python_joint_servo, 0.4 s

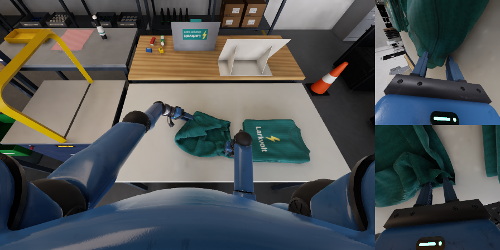R joints 7 -11 111 1 -97 -172, 375 -248 30, 5 1 -100, -26 -97 -2, 30. L joints -5 48 7 63 -65 -42, 617 -10 39, 4 -81 -58, 23 57 -79, 45. Torso joints 736. Base. Head 0 60. Camera 97 0 845, 50 0 -87, 0 -100 0
right.servo_j([0.120, -0.193, 1.929, 0.012, -1.688, -2.999])
right.gripper.move(0.030)
left.servo_j([-0.083, 0.829, 0.124, 1.103, -1.134, -0.732])
left.gripper.move(0.045)
torso.move(0.736)
base.move(0.000, 0.000, 0.000)
head.move(0.002, 1.046)

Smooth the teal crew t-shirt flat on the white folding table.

right.servo_j([0.120, -0.193, 1.918, 0.012, -1.677, -2.999])
left.servo_j([-0.083, 0.826, 0.132, 1.101, -1.136, -0.728])
